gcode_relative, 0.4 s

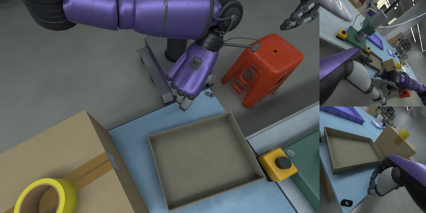R 690 -327 45, 0 -1 -100, 48 -88 1, 0, tips 29 69 196, 32 93 198, 12 78 113, -17 74 101, -38 72 92. L 572 56 333, -12 -98 -17, -93 5 35, 168, tips 26 18 216, 37 -182 218, 7 -183 219, -22 -184 213, -49 -181 180. Camera 941 -565 669, -40 16 -90, 41 91 -2

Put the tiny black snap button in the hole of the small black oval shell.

T1 G91 G1 X-6.7 Y80.2 Z-0.9 A-0.3 B0.0 C9.9 S0.0
